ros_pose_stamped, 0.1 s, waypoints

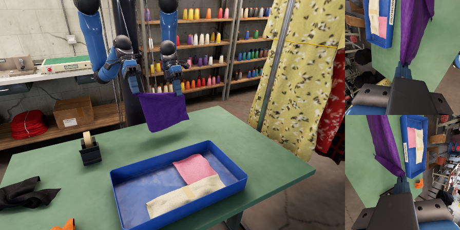R 474 -117 243, 65 0 -76, 76 6 64, 2. L 476 88 196, 56 0 -83, -83 0 -56, 2. Base. Camera 1226 -285 548, -79 36 -49, 42 91 -1
right_pose: {position: {x: 0.4737, y: -0.1172, z: 0.2428}, orientation: {x: 0.642, y: 0.685, z: 0.237, w: 0.250}}
right_gripper: {position: 0.0018}
left_pose: {position: {x: 0.4755, y: 0.0877, z: 0.1958}, orientation: {x: -0.677, y: 0.676, z: -0.206, w: 0.206}}
left_gripper: {position: 0.0020}
base: {forward: 0.0000, left: 0.0000, turn_left: 0.000}

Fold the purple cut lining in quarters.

right_pose: {position: {x: 0.4554, y: -0.1170, z: 0.2436}, orientation: {x: 0.641, y: 0.689, z: 0.232, w: 0.247}}
right_gripper: {position: 0.0029}
left_pose: {position: {x: 0.4567, y: 0.0883, z: 0.1965}, orientation: {x: -0.680, y: 0.680, z: -0.192, w: 0.196}}
left_gripper: {position: 0.0030}
base: {forward: 0.0003, left: 0.0000, turn_left: 0.000}
